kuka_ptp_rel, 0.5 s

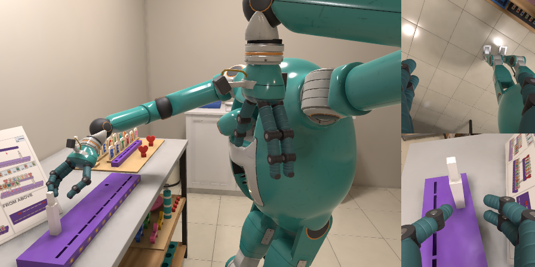R joints 67 42 -56 74 90 -34 65, 651 -39 115, 47 68 -56, 83 -56 0, 40, tips 0 -29 146, 12 28 147, -12 28 147. L joints 113 112 -77 131 -60 99 -45, 272 354 325, 0 0 -100, 0 -100 0, 126, tips 0 75 145, 12 -74 147, -12 -74 147. Torso joints 478. Base. Camera 505 760 488, -29 -92 -27, -95 31 0

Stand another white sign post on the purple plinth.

R: PTP_REL {A1 -9.63, A2 14.23, A3 3.73, A4 18.74, A5 -34.97, A6 0.88, A7 44.36}
R: GRIP(40.0)
L: PTP_REL {A1 -0.11, A2 -0.08, A3 -0.10, A4 -0.04, A5 -0.07, A6 -0.08, A7 -0.03}
